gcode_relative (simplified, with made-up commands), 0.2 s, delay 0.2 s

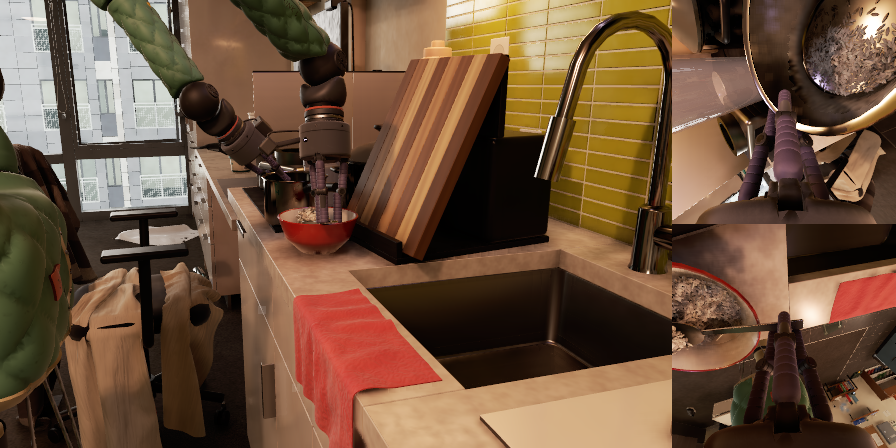R 590 -77 999, -5 -26 -97, 47 -86 21, 20. L 588 286 1005, 70 21 -68, -34 -74 -58, 14. Camera 353 -933 1205, 27 93 -24, 96 -28 0

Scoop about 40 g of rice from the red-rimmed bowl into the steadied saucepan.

T1 G91 G1 X-5.9 Y-3.9 Z8.5 A5.3 B-0.4 C0.1 S0.2
T2 G91 G1 X0.0 Y0.0 Z0.0 A0.0 B0.0 C0.0 S7.5
